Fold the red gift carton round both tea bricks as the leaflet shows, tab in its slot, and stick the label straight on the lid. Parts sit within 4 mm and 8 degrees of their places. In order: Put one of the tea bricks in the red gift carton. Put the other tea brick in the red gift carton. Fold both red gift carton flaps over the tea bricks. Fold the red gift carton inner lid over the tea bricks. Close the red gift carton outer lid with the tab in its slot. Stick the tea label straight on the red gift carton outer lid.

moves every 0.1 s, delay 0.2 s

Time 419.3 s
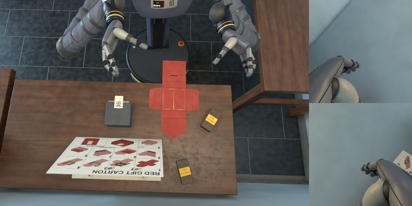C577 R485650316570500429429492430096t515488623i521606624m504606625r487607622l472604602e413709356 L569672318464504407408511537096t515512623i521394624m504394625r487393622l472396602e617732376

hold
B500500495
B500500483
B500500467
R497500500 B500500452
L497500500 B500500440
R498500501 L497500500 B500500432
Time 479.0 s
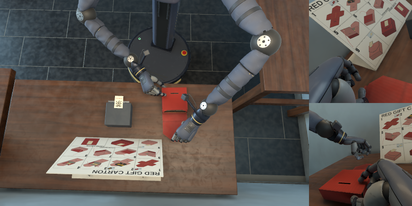C577 R515762324581552475497461408019t516525624i516572626m506544570r490541562l479540556e420733412 L529759269478597488558522578007t517469607i518437608m506457574r490460566l478461559e599670339

Rt500504499i500494499m500500497r500501498l500500498e498497496 L501507492503492495500e479493492
Rt499503499i499496499m500500499l500500499 L500507493504492495500e483499494
Rt499502499i499497499m500500501r500501501l500500501 L499508492504491495500e484501495
Rt499502500m500500503r500500503l500500502 L499509492505490494500e482501495
Rt499503500m500500504 L499511492505489494500e480503495
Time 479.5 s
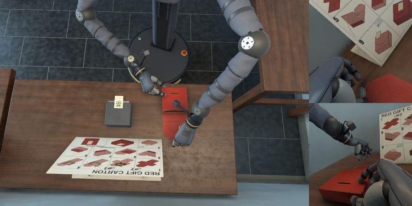C577 R515762324581552475497460408019t516524624i516572626m506544566r490541559l479540554e420732412 L530763265490599492545512589007t517469607i518437608m506457574r490460566l478461559e585663333

Rt500507499i500493499m500500502 L499513492505489494500e478506495
Rt500508499i500491499m500500498r499501498l500500499 L499514495504492496500e487510497
Ri500492499l500501498 L499514499502496498500e498514500
Rt499506499i499493499m500500497r500500497 L501510501e503513500
Rt499504499i499495499r500500499
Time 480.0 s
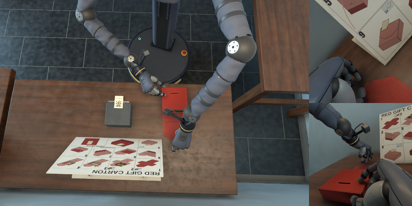C577 R515762324581552475497461408019t516524624i517572626m506544568r490541560l478540555e420732411 L530769262500600499530501595007t517469607i518437608m506457574r490460566l478461559e575666330

Rt499503499i499496499m500500501 L500500499
Ri499497499m500500502r500500502l501499501
Rt499502500i499498500m500500503r500499503l501499502 L500501499501500500500
Rt499503500i499496500m500500503 L500502500504500500500e493496499
Rt499506499i499493499m500500501r500500501 L500502500508499500500e491499498
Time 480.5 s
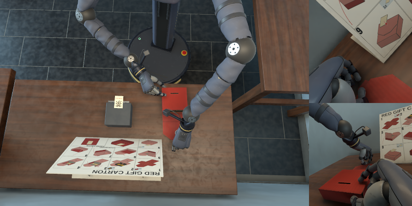C577 R515762324581553475497461408020t516524624i516573625m506544567r490542559l478541554e420732411 L530771262500600499530501596007t517469607i518437608m506457574r490460566l478461559e576669330

Rt499505499i499494499m500500499r500501499 L500502500509499500500
Rt499504499i499496499 L500503501510500500500e505512502
Rt499502499 L500503503507500500500
Ri499497499m500500501r500499501 L501502506
Rm500500502r500499502l500500501 L500502509e506498501
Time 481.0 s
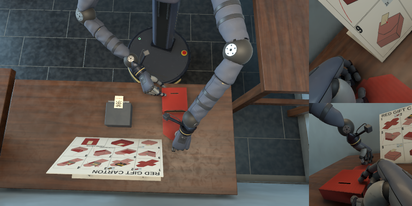C577 R515762324581552475497461408019t516524624i516573626m506544568r490542561l479540556e420732412 L530772263500599513529488595007t517469607i518437608m506457574r490460566l478461559e574670330

Rt499504500i499496500 L499502509e509501502
Rt500508499i500492499m500500499r500501500l501500500 L499503508e506502501
Rt500511498i500489498m500500497r500500497l500500498 L499504506501501500500i501505499e501500500
Rt500508498i500491498r500500497 L499504504i501507498
Rt500506499i500493499m500500497r500500497l500500498 Li501508498
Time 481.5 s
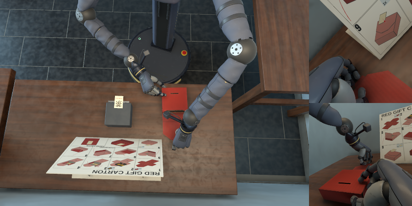C577 R515762324581552475497461408019t516524624i516573626m506544570r490541562l479540556e420732412 L531771266500599513528487595010t517469607i517432609m506457574r490460566l478461559e578670331

Rt499504499i499495499r499501498l500501499 Li502509497
Rt499503500i499497500m500500501r500501500 Li502510497
Rt499502500r500500502l501500501 L499504505i502511496
Rm500500503r500499503l501499502 L499504506i502511496e503503501
Ri499497499m500500503r500499503l501499503 L500502504497500499500i501508497e504500501
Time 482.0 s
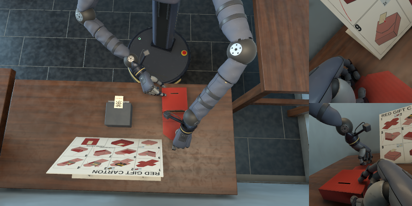C577 R515762324581552475497461408020t516524624i516573626m506544567r490542559l478541554e419732411 L531771266499599514528487595009t518469607i517434609m506457574r490460566l478461559e578670331

Rt499502499m500500503r500500503 L500502504493500499500i502509497e507499502
Rm500500503r500500502l500500502 L499502504491501500500i502509496
Rt499503499i499496499 L498501504491501500500
Rt499507499i499493499 L498501504492501500500
Rt500512498i500489498m500500498r500500498l500500498 L498500504491501500500
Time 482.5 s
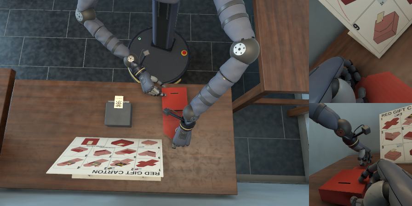C577 R515762324581552475497461408021t516523624i516573625m506544571r490541563l479540557e420732411 L531772266500600506528495596007t517469607i518437609m506457574r490460566l478461559e580671331

Rt500517497i500484497m500500497r500500497 L498500503490501500500
Rm500500497 L498499503489501500500
Rt500515497i500485497m500500497r500500497l501501498 L498499503490500500500
Rt500511498i500489498m500500497l501501498 L498499502492500500500
Rt500508498i500492498m500500497r500501497l501501498 L499499501495501501500i500503498
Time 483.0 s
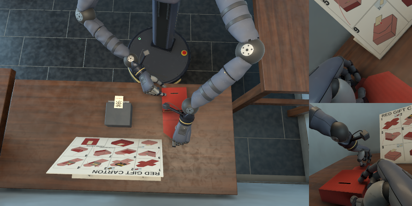C577 R515762324581552475497461408019t516524624i516572626m506544569r490541561l479540555e420732411 L531771266501599486529513595006t518469607i519440607m506457574r490460566l478461559e587676334

Rt500506499i500494499m500500497l500500498
Rt499505499i499496499m500500499l500500499 Li499500500
Rt499504499i499497499m500500501r499500501l500500501 Li499499500
Rt499503500m500500503r499500503l500500502 Li499498501
Ri499497500m500500504r500500504l500499503 Li499497501
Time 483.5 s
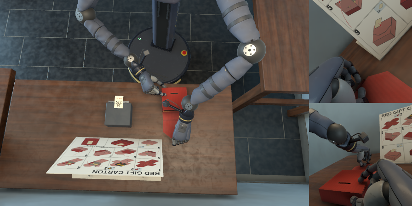C577 R515762324581552475497461408020t516523624i516572625m506544565r490541558l479541553e420732412 L530770266500598480529519594004t517469607i519442606m506457574r490460566l478461559e590679336

Rt499505499i499496499 Li499497501
Rt499508498i499493499m500500501r500500501l501500500
Rt499507499i499494499m500500499r500500498 Li499498500
Rt499506499m500500498 Li499499500
Rt500507499i500493499m500500498l500500498
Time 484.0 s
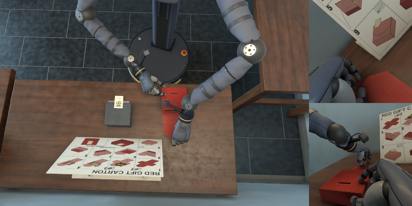C577 R515762324581553475497461408020t516523624i516572625m506544569r490541562l479540556e420732411 L530770266500598480529519594006t517469607i518438607m506457574r490460566l478461559e590679336

Rm500500498r500501499 Li500500501
Rt499506499i499495499
Rt499505499i499496499m500500501l500500501
Rr500500501
Rt499504499m500500502r500499501
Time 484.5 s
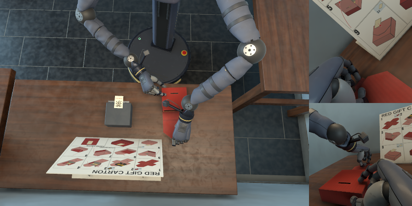C577 R515762324581552475497461408020t516523625i517572625m506544566r490542559l479540553e420732411 L530770266500598480529519594007t517469607i518437608m506457574r490460566l478461559e590679336

Rt499506499i499495499 L500501500501499500500
Rt500508499i500493499m500500499 L501500501502499500500
Rt500509498i500491499m500500498r500501498l500501499 L502501498504499500500
Rt500510498m500500497l500501498 L502503493507499500500
Rt499509498m500500497r500501497 L501504491510500500500e487495494
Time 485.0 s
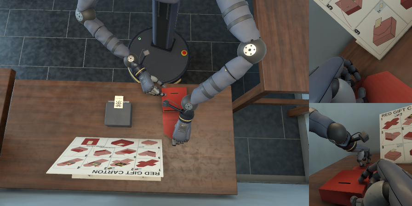C577 R515762324581553475497461408020t516523624i516572625m506544568r490541560l478540555e420732411 L531770267500598482528518594007t517469607i518437608m506457574r490460566l478461559e590679336

Rt499507499i499493499m500501498 L500505494513500500500e486495494
Rt499505499i499495499m500501500r499500500 L500505498512500500500e489496496
Rt499504499i499496499m500500502r500499502l501499501 L499503500507500501500e495500498
Rt499503499i499497499m500499503r500499503l501499502 L499502500503500501500
Ri499498500m500499504r500499503l501499503
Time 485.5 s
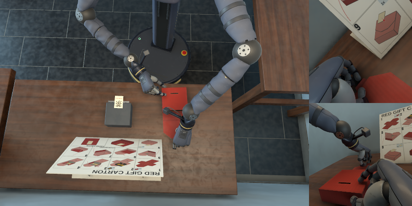C577 R515762324581552475497461408020t516523624i517572626m506545565r490542558l478541553e420732412 L531772265500600501527499596007t517469607i518437608m506457574r490460566l478461559e585676333

Rt499505499i499496499r500500503 L500501500
Rt500509499i500492499m500500501r500500501l500500501 Lt500501500
Ri500491498m500501498r500501498l500501498 Li500500499
Rt500509498m500500497 Lt500496500i500505500
Ri499492499m500500497r500500497
